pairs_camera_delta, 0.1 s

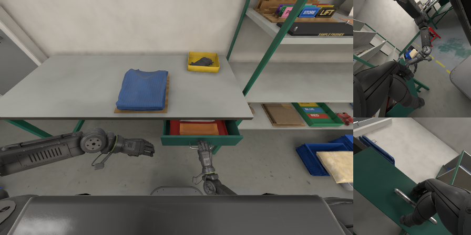R 125 167 668, -15 -44 88, -8 -89 -46, 55, tips 12 5 104, 17 73 105, 3 73 105, -11 73 102, -23 74 92. L -141 162 512, 19 51 84, -98 11 16, 55, tips 12 -6 105, 17 -73 105, 3 -74 105, -11 -73 102, -23 -75 92. Base. Head 0 54. Camera 686, 0 -58 -81

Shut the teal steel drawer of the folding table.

R: position x=+0 y=-28 z=+20 rotation rx=-0.3 ry=-0.1 rz=-0.3 grip=+2 thumb thumb_x=+0 thumb_y=+0 thumb_z=+0 index index_x=+0 index_y=+0 index_z=+0 middle middle_x=+0 middle_y=+5 middle_z=+1 ring ring_x=+0 ring_y=+7 ring_z=+0 little little_x=-1 little_y=+1 little_z=+0 | L: position x=+0 y=+0 z=+0 rotation rx=-0.1 ry=+0.0 rz=+0.0 grip=+1 thumb thumb_x=+0 thumb_y=+1 thumb_z=+0 index index_x=+0 index_y=+0 index_z=+0 middle middle_x=+0 middle_y=-1 middle_z=+0 ring ring_x=+0 ring_y=+0 ring_z=+0 little little_x=+0 little_y=+0 little_z=+0 | base forward=+0 left=+0 turn_left=+0.0
